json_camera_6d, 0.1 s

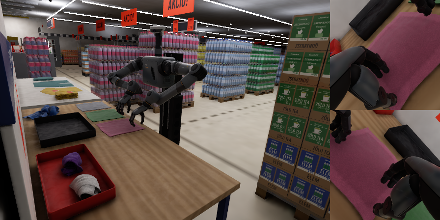R -309 17 1493, -4 95 30, -60 22 -77, 45, tips 17 16 124, 26 77 125, 6 78 125, -15 78 121. L -196 92 1362, -4 96 29, 92 -8 39, 46, tips 17 -16 124, 26 -78 125, 6 -78 125, -15 -78 121. Base. Camera 537, 4 -96 -29
{"right": {"position": [-0.309, 0.017, 1.493], "rotation": [0.797, 0.212, -0.566, -0.603, 0.216, -0.768], "gripper": 0.045, "thumb": [0.017, 0.016, 0.124], "index": [0.026, 0.077, 0.125], "middle": [0.006, 0.078, 0.125], "ring": [-0.015, 0.078, 0.121]}, "left": {"position": [-0.196, 0.092, 1.362], "rotation": [-0.395, -0.283, 0.874, 0.918, -0.083, 0.388], "gripper": 0.046, "thumb": [0.017, -0.016, 0.124], "index": [0.026, -0.078, 0.125], "middle": [0.006, -0.078, 0.125], "ring": [-0.015, -0.078, 0.121]}, "base": [0.000, 0.000, 0.000]}

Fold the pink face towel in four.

{"right": {"position": [-0.306, 0.035, 1.501], "rotation": [0.797, 0.211, -0.566, -0.603, 0.216, -0.768], "gripper": 0.045, "thumb": [0.017, 0.016, 0.124], "index": [0.026, 0.077, 0.125], "middle": [0.006, 0.079, 0.125], "ring": [-0.015, 0.078, 0.121]}, "left": {"position": [-0.192, 0.096, 1.366], "rotation": [-0.395, -0.283, 0.874, 0.918, -0.083, 0.388], "gripper": 0.045, "thumb": [0.017, -0.016, 0.124], "index": [0.027, -0.078, 0.125], "middle": [0.006, -0.078, 0.125], "ring": [-0.015, -0.078, 0.121]}, "base": [0.000, 0.000, 0.000]}
